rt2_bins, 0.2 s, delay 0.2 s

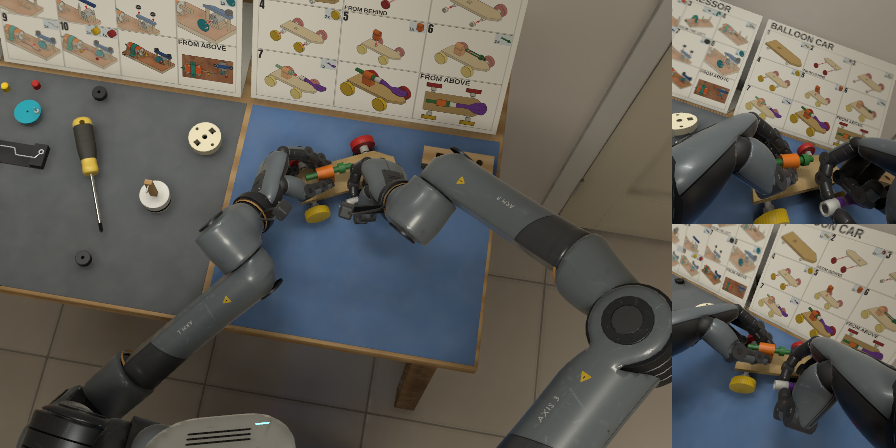R 555 7 52, -15 31 -94, 97 22 -9, 1, tips 17 33 107, 25 56 109, 6 45 64, -14 43 56. L 588 71 53, 42 -70 -58, -86 -50 -1, 13, tips 19 -30 123, 25 -60 125, 6 -60 124, -14 -43 56. Camera 51 -93 1289, 35 9 -93, 26 -97 0

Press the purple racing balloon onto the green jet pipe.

0 147 129 127 128 128 125 255 128 128 128 128 128 128 128 128 128 128 128 128 128 128 128 128 128 128 254 128 128 128 128 128 128 128 128 128 128 128 128
